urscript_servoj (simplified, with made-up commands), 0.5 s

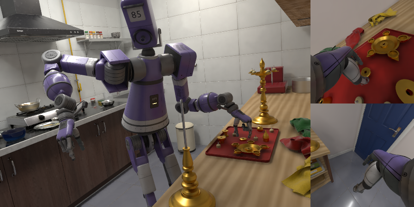R joints 78 134 -105 136 35 -18 80, 202 -457 171, 14 21 -97, 82 -57 0, 52, tips 15 1 124, 15 93 125, 7 43 75, -10 40 66. L joints -12 14 31 125 29 -67 5, 297 377 34, 5 -10 -99, -94 -34 -1, 30, tips 15 -16 124, 15 -78 126, 6 -44 74, -10 -40 66. Torso joints 501. Base. Camera 1151 -591 505, -86 46 -19, 49 86 -12
right: servoj([1.3558, 2.3455, -1.8317, 2.3770, 0.6138, -0.3180, 1.3958])
right: rq_move(116)
right: set_thumb([0.015, 0.001, 0.124])
right: set_index([0.015, 0.093, 0.125])
right: set_middle([0.007, 0.043, 0.075])
right: set_ring([-0.010, 0.040, 0.066])
left: servoj([-0.2128, 0.2383, 0.5462, 2.1872, 0.5050, -1.1666, 0.0934])
left: rq_move(175)
left: set_thumb([0.015, -0.016, 0.124])
left: set_index([0.015, -0.078, 0.126])
left: set_middle([0.006, -0.044, 0.074])
left: set_ring([-0.010, -0.040, 0.066])
set_torso([0.501])
set_base([0.000, 0.000, 0.0000])

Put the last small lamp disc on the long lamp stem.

right: servoj([1.3564, 2.3453, -1.8311, 2.3784, 0.6137, -0.3203, 1.3963])
right: rq_move(117)
right: set_thumb([0.015, 0.001, 0.125])
left: servoj([-0.2223, 0.2366, 0.5223, 2.1400, 0.4958, -1.1069, 0.0865])
left: rq_move(208)
left: set_thumb([0.015, -0.023, 0.124])
left: set_index([0.015, -0.067, 0.126])
